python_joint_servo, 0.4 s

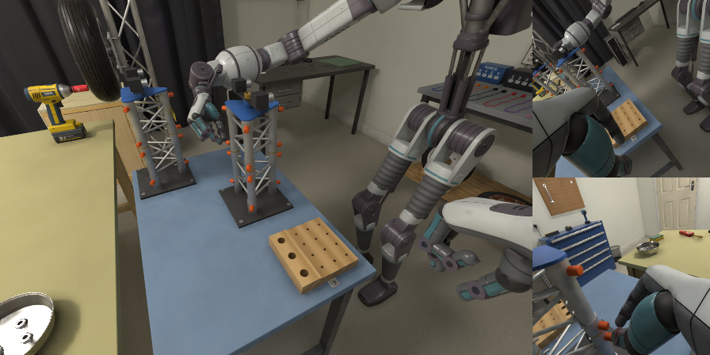R joints 50 46 -45 78 109 -62 -15, 680 -205 905, -41 58 -71, 82 58 0, 0, tips 22 45 152, 25 68 154, 9 54 92. L joints 51 83 -55 105 118 -66 -81, 483 440 965, 0 0 -100, 1 100 0, 9, tips 21 -37 153, 23 -80 155, 8 -55 93. Torso joints 546. Base. Camera 797 528 1283, -29 -75 -60, -93 36 -1
right.servo_j([0.879, 0.795, -0.788, 1.370, 1.909, -1.080, -0.263])
right.gripper.move(0.000)
right.move_thumb(0.022, 0.045, 0.152)
right.move_index(0.025, 0.068, 0.154)
right.move_middle(0.009, 0.054, 0.092)
left.servo_j([0.887, 1.442, -0.968, 1.835, 2.057, -1.148, -1.421])
left.gripper.move(0.009)
left.move_thumb(0.021, -0.037, 0.153)
left.move_index(0.023, -0.080, 0.155)
left.move_middle(0.008, -0.055, 0.093)
torso.move(0.546)
base.move(0.000, 0.000, 0.000)

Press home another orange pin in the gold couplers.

right.servo_j([0.875, 0.796, -0.788, 1.378, 1.907, -1.076, -0.257])
right.move_thumb(0.022, 0.046, 0.154)
right.move_index(0.025, 0.071, 0.155)
right.move_middle(0.008, 0.055, 0.093)
left.gripper.move(0.010)
left.move_thumb(0.021, -0.038, 0.153)
